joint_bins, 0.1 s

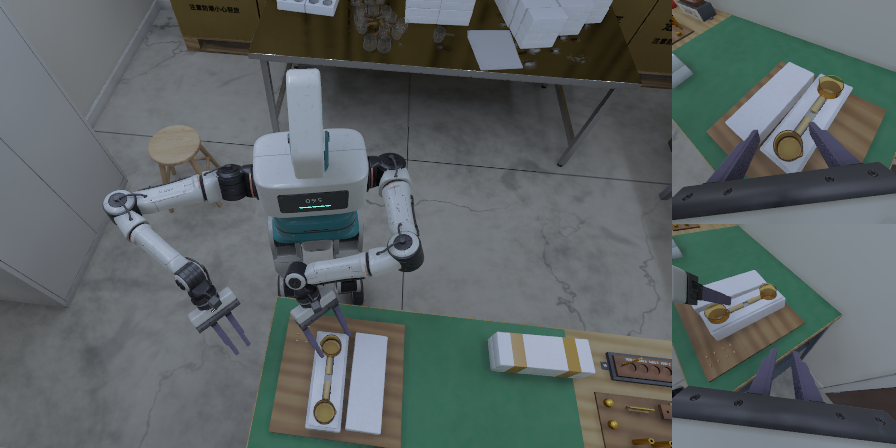R joints 112 77 -112 125 -97 47 16, 492 -242 172, 53 37 -76, 57 -82 0, 27. L joints 101 1 -107 97 -111 97 129, 495 26 127, 53 34 -78, 54 -84 0, 91. Torso joints 388. Base. Camera 816 -1 1359, -51 5 -86, 9 100 0

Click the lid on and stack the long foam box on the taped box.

128 128 128 128 128 128 128 54 133 150 126 143 118 111 104 218 128 128 128 128
